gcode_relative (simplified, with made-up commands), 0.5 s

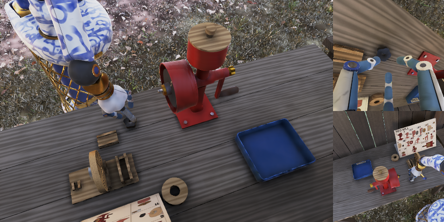R 503 -21 79, 9 28 -96, 48 83 29, 43, tips 0 -30 146, 26 15 145, -25 14 146. Base. Camera 902 -194 734, -40 36 -84, 67 74 -1

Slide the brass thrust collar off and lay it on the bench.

G91 G1 X7.2 Y5.4 Z35.4 A19.5 B-5.7 C-2.7 S45.6
M100 (thumb) 0.0 0.4 0.5
M100 (index) -0.5 0.2 0.1
M100 (middle) 0.1 0.2 0.1
